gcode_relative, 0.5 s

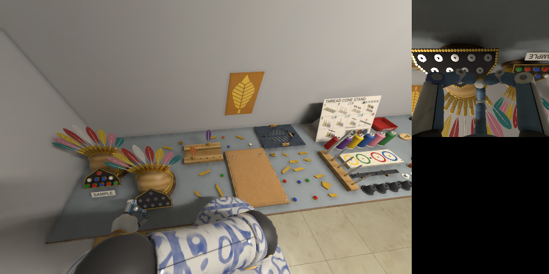R 229 432 939, 79 1 -61, 30 86 40, 16, tips 0 -17 131, 13 9 130, -13 8 131. Base. Camera 18 143 1609, 67 -7 -74, -11 -99 0

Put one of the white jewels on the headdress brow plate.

G91 G1 X2.9 Y0.2 Z-2.2 A0.0 B0.0 C0.0 S1.1
M100 (middle) 0.1 1.3 -0.1
